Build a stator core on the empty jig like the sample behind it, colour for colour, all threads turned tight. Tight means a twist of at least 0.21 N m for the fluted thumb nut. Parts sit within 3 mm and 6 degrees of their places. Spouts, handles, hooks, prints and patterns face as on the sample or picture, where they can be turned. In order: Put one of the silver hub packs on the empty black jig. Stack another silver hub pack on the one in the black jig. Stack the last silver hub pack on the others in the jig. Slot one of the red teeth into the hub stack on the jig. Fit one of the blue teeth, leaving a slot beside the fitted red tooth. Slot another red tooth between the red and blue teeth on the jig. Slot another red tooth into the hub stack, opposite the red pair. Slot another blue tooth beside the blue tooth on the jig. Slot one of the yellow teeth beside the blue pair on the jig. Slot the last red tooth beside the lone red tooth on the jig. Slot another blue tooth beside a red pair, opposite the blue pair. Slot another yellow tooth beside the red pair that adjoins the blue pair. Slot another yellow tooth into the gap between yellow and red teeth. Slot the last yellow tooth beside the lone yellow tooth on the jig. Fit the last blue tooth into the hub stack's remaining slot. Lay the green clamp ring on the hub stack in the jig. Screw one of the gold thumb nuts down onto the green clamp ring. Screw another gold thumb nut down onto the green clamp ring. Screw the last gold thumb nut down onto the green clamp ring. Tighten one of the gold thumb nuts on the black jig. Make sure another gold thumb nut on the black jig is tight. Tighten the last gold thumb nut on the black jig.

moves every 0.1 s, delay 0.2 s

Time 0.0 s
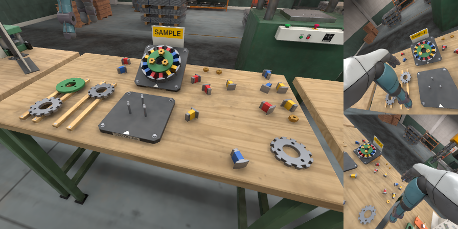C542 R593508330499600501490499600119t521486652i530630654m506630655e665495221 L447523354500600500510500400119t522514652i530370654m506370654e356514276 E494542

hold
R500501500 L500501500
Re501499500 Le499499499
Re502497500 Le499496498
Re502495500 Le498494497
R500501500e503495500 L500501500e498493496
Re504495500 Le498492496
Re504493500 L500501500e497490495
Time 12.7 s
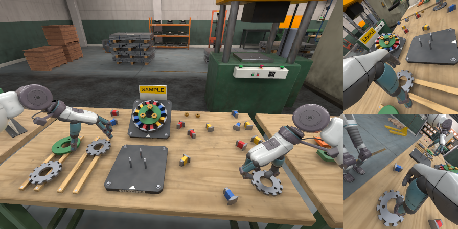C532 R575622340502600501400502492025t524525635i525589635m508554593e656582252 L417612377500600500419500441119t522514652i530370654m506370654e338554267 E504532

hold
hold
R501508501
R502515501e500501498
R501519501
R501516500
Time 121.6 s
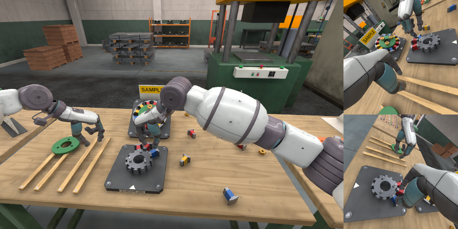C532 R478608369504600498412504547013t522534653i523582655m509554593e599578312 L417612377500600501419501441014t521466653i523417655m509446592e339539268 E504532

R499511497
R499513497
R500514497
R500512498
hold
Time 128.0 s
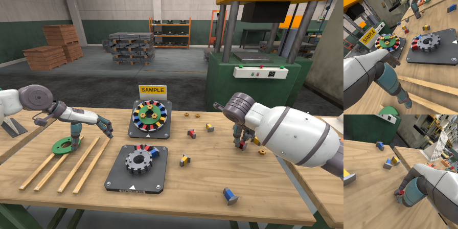C532 R579623387499600500586501551005t521539653i524575655m509554593e632584287 L417612377500600501419501441119t521514652i530372654m505370654e339539268 E504532

Rt501506498i501492497
Rt502520493i503479491m500500497
Rt504532487i506468485m500499496
Rt504536484i507465482m500499496
Rm500500496
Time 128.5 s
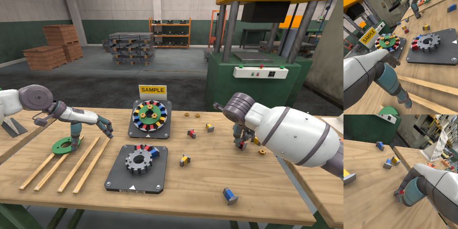C532 R579624387499600500586501551001t521541653i524570655m509554591e632584287 L417612377500600501419501441119t521514652i530372654m505370654e339539268 E504532

Rt505535485i507465482m500500496
Rm500500496
Ri507464482m500500496
hold
Rm500500496
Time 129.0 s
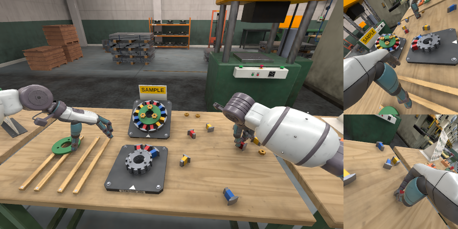C532 R579623387499600500586501551000t521542652i524570655m509553585e632584287 L417612377500600501419501441119t521514652i530372654m505370654e339539268 E504532

R500495500
R500487500
R493477497500501500500m500501498e498490507
R479469492500503500500e493487513
R462472486500504500500e488477521
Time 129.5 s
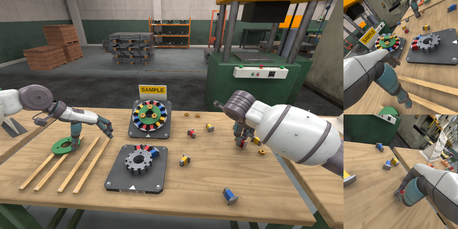C532 R579620387499600500586501550000t521542652i524570655m509554580e632583287 L417612377500600501419501441119t521514652i530372654m505370654e338539268 E504532

R448483480500506500500m500501499e484465527
R440492477499508500500e481451531
R439495475499508500500e474444534
R440495475499508500500e467444534
R439496474499508500500e462449532
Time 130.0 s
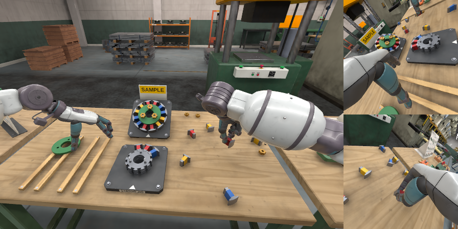C532 R556611378499600501591500542000t521542652i524570655m509555579e626569297 L417612377500600501419501441119t521514652i530372654m505370654e338539268 E504532

R439495475499509500500e455456531
R439495475499509500500e450463529
R438495476499508500500e448466526
R438495476499508501500e443457523
R438496475499508501500e438448519
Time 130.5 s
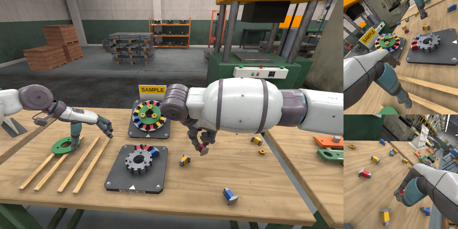C532 R526609366500600502596500528000t521542652i524570655m509555578e607545313 L417612377500600501419501441119t521514652i530372654m505370654e339539268 E504532

R438495475499508500500e431441514 Le500499501
R438496475499508500500e425441508
R438498475499509500500e425451503
R443498477499508501500e433467500
R450500479499507501500e442479498
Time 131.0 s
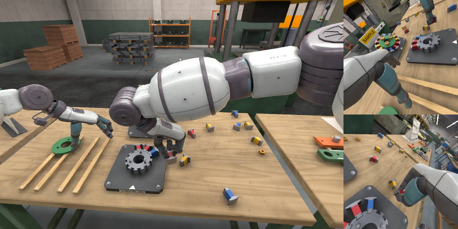C532 R495608353500600501599500514000t521542652i524570655m509555578e574520322 L418612377500600501419501441119t521514652i530372654m505370654e339539268 E504532

R457500483499506501500e444472492
R467503487499504501500e447466487
R477505491500503500500e458470486
R489504495e476484491
Re492493496
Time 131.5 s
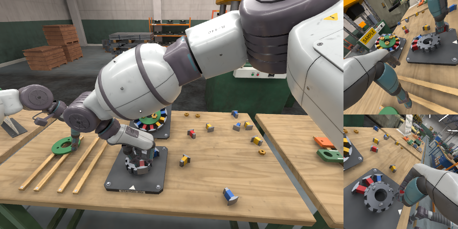C532 R473609344500600500600500504000t521542652i524570655m509555578e543504319 L418612377500600501419501441119t521514652i530372654m505370654e339539268 E504532

Rt507534485
hold
hold
hold
hold
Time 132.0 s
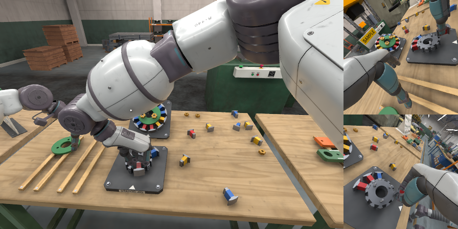C532 R471610343500600500600500503000t521542652i524570655m509555578e536500317 L417612377500600501419501441119t521514652i530372654m505370654e338539268 E504532

hold
R500500500
hold
hold
hold
hold
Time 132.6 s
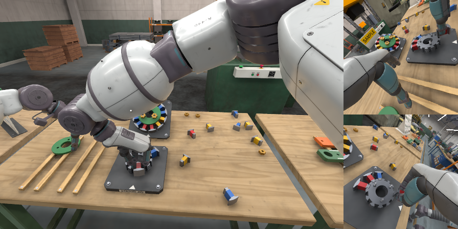C532 R471610343500600501600500503000t521542652i524570655m509555578e537500317 L417612377500600501419501441119t521514652i530372654m505370654e339539268 E504532

R499499499
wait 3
R500503498499501500500e494497498
R499506496499501499500e490494496
R499506497e490497497
R499505499e494500499
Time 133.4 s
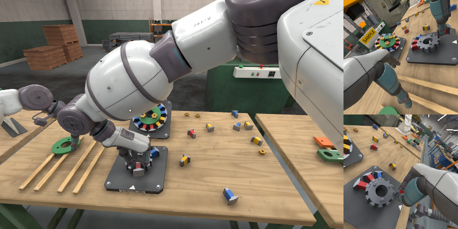C532 R471610343500600500600500503000t521542652i524570655m509555578e536500317 L417612377500600501419501441119t521514652i530372654m505370654e339539268 E504532

R500504500e497501500
R501504500e497501500
Re497501500
hold
hold
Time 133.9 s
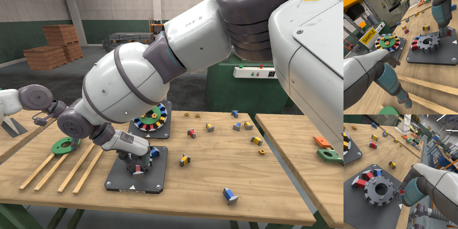C532 R470613342501600500600499502000t521543652i524571655m509555578e533499316 L417612377500600501419501441119t521514652i530372654m505370654e338539268 E504532

R500504500
hold
hold
hold
R500501501
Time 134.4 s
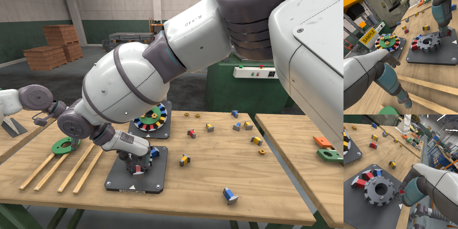C532 R471613342500600500600500502000t521543652i524571655m509555578e533498316 L417612377500600501419501441119t521514652i530372654m505370654e338539268 E504532

R500499501
R500497500e503501501
R500495500e503501501
R500495500e502501501
R500497500500501500500
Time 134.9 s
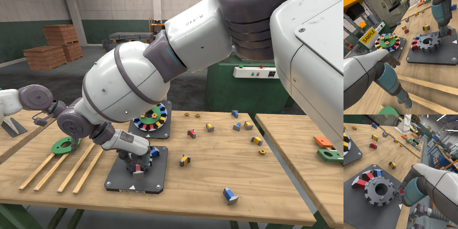C532 R471612342501600500600500502000t521543652i524571655m509555578e533498316 L418612377500600501419501441119t521514652i530372654m505370654e339539268 E504532

hold
hold
hold
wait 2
R500501500500500498500
R500502501499500497500e496507502
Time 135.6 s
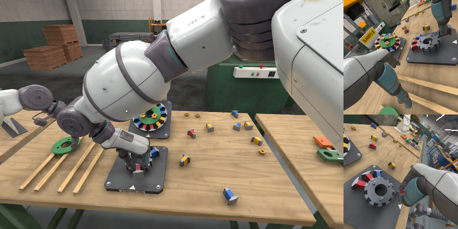C532 R471611342501600500600499501000t521543652i524571655m509555578e534499316 L417612377500600501419501441119t521514652i530372654m505370654e339539268 E504532

R500504501
R500504501500500499500
R500504500
R500504499
hold
